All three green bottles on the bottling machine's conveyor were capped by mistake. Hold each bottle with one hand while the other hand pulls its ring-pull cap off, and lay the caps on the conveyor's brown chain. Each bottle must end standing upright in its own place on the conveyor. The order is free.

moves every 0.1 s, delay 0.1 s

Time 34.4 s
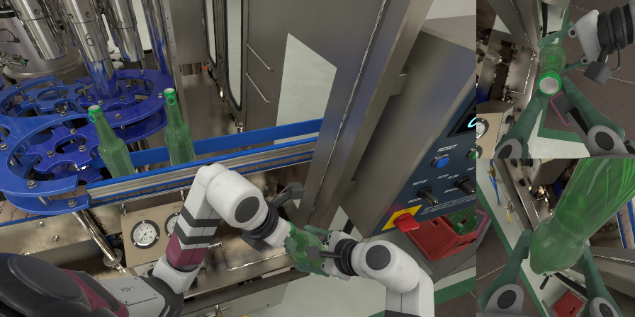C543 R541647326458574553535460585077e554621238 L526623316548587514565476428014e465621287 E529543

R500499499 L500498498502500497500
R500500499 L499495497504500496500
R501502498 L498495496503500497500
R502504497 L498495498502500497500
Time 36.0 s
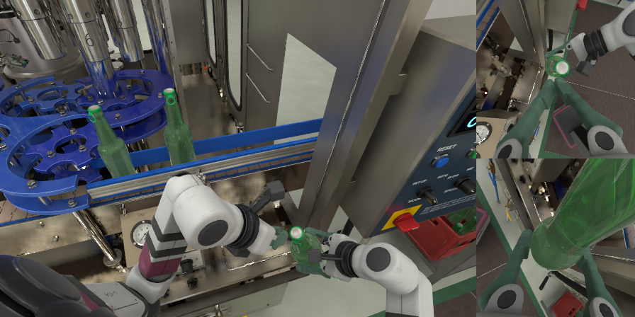C543 R542650326457574553534459585077e555621238 L522615315561574529565476428000e455623284 E529543

L496493498503498495500
R501497499501500500490 L498496499502499497500
hold
R500498498
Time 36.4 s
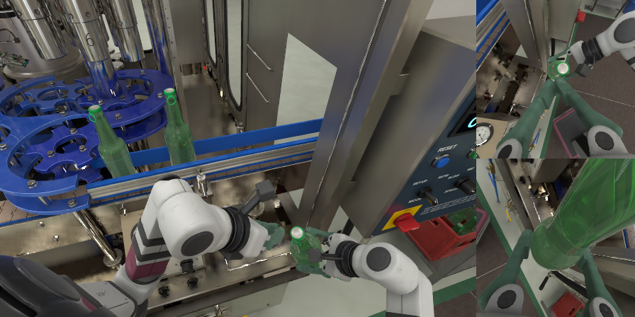C543 R542650326457573553534459585076e555621238 L520610314565567535565476428000e449622285 E529543

hold
L499501499
hold
hold
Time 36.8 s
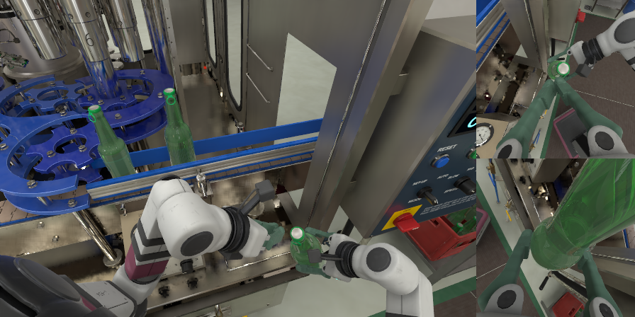C543 R542650326457573553534459585076e555621238 L520610314565567535565476428000e449622285 E529543

hold
hold
R497496500501500503500 L501497500502502501540
R494494502501500507500 L502493502505504502540
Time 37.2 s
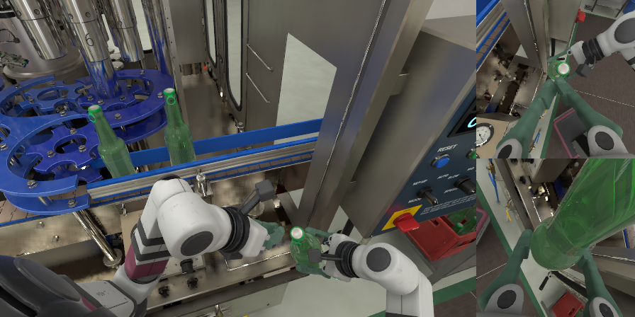C543 R542650326457573553534459585076e555621238 L520610315565567535564476427000e449622285 E529543

R492492504500499511500 L502492504506505503540
R491491505500499513500 L502492505506505503540
R490490506501500514500 L503492505506506503540
R489490505501500514500 L503492505506506503540
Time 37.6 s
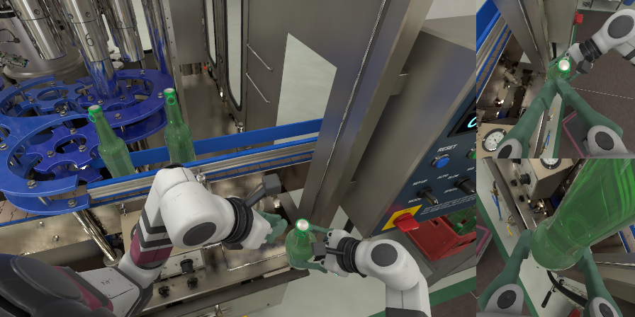C543 R538647329444564552540466585076e557619241 L521606317565567536559485421000e451620291 E529543

R488490504500499514500 L503491505507506502540
R488490505500499514500 L503491505507506502540
R489490505501500514500 L503491505506506503535
R490489505501500515500 L503491505506506503500
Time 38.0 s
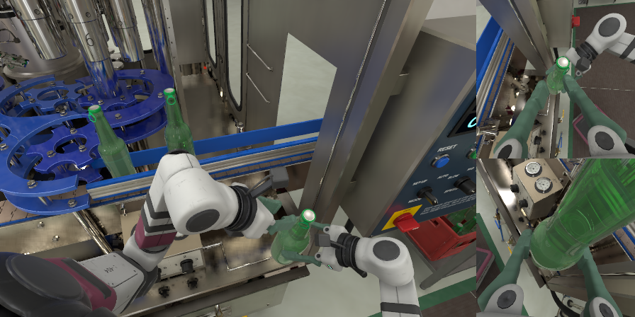C543 R533643332430550551546476586076e559617244 L523602320565566537552496415031e452617297 E529543

R490489505501499515500 L503492505507505503500
R489489505500499515500 L503492504506505503500
R489490505500499515500 L503491504506506503500
R489490505501500515500 L503491505507506502500
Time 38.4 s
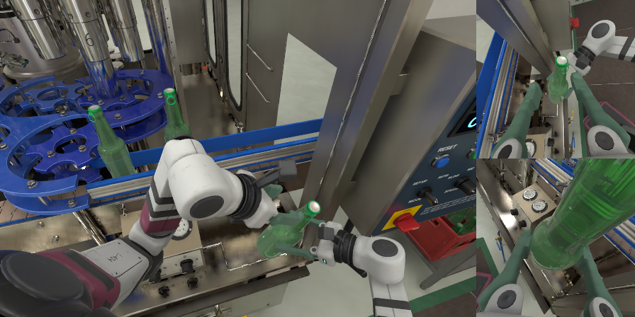C543 R528640334420533550549487586076e559615248 L524598323565566537545506411052e454613303 E529543

R489490505501500515500 L503492505507506502500
R490491505500499515500 L503492505506506503500
R493491504501499512500 L503492504505505503500
R495494502501500508500 L503494503504504502500
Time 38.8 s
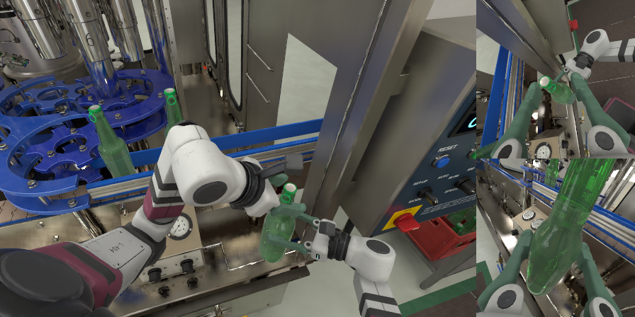C543 R524636337414515549550498587076e559611253 L526594326566565537536516408052e456609307 E529543

R498496500 L501497501503502501500
hold
R499498499
R499499499500500500490
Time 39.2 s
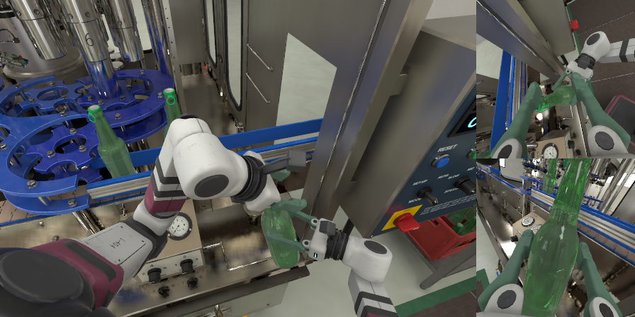C543 R523635337414511550550500587074e558610255 L526593327566565538533520408052e456607309 E529543

hold
R501498499501500502500 L497498500498499498500
R501495498502500504500 L493496501496498495500
R500492496503500505500 L490495502495497494500
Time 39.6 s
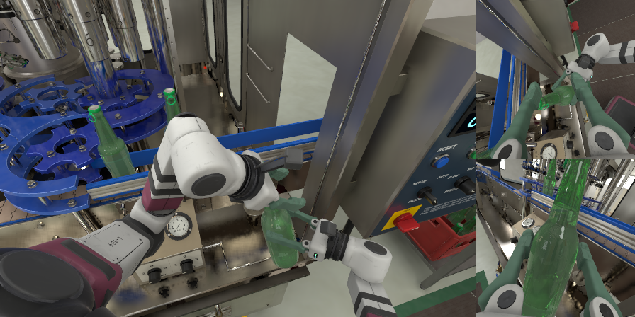C543 R523635337414508550550500587074e558610255 L525592327567564537534517408052e454607310 E529543

R499490494504500507500 L488494503495496494500
R499488493505500509500 L489494502495497494500
R499487493506500510500 L491495502495497494500
R500487494506500509500 L493496501496497495500
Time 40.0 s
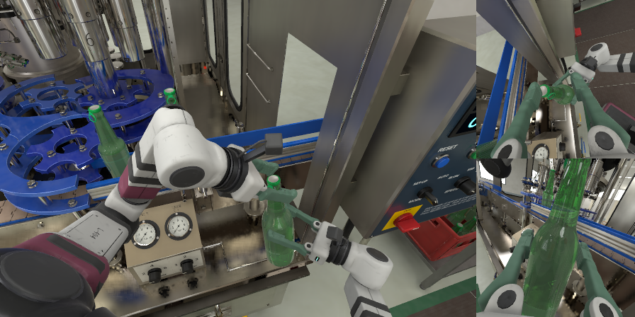C543 R523631335413497550550500587074e557611254 L521590329570561536539508408052e443602313 E529543

R501489495505500508500 L494497500497498496500
R500492496503499506500 L496498500
R499494497502499505500 L498499500499500499500
hold
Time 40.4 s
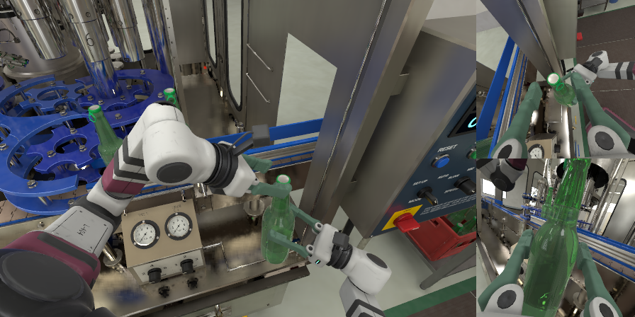C543 R523626333414482549549501587074e556611254 L518588330573559535542501409052e435598314 E529543

R500499499501500501500
hold
R500499499
L501501498500500500492
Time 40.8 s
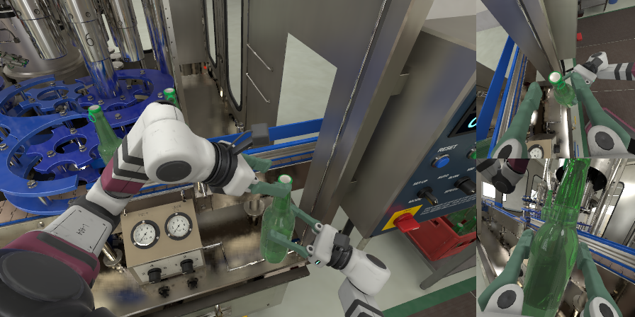C543 R523626333415481549550501587074e556611255 L518588330573559534542500409052e435598314 E529543

L506506501
L513511505
L516512506
L514511505
